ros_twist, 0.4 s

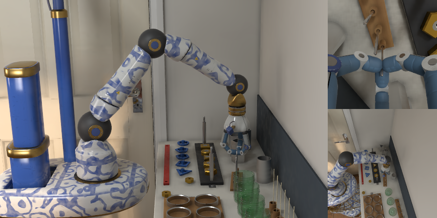R 545 90 85, 1 0 -100, -61 80 0, 0, tips 0 -9 132, 7 4 132, -7 3 132. Base. Camera 326 -1632 720, -2 97 -26, 100 1 -3

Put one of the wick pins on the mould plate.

twist: {linear: {x: 0.000, y: 0.000, z: 0.024}, angular: {x: 0.00, y: 0.00, z: 0.00}}
gripper: {position: 0.000}
thumb: {thumb_x: 0.000, thumb_y: 0.004, thumb_z: -0.001}
index: {index_x: -0.005, index_y: -0.002, index_z: -0.001}
middle: {middle_x: 0.005, middle_y: -0.002, middle_z: -0.001}
cmd_vel: {linear: {x: 0.000, y: 0.000}, angular: {z: 0.000}}
